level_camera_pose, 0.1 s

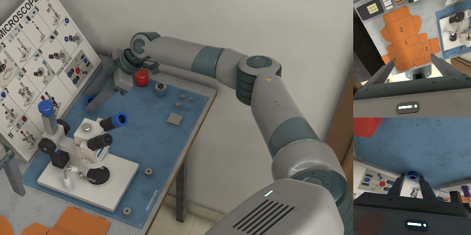R -247 1146 1028, -66 75 -8, 13 1 -99, 50. L -343 877 495, 0 100 0, 55 0 84, 128. Base. Camera 1969, 0 77 64, 100 0 0
R438787507434575492513501401050 L414719374500600500555500584128 B500500500

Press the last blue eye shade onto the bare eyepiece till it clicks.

R438787507434575492513500401010
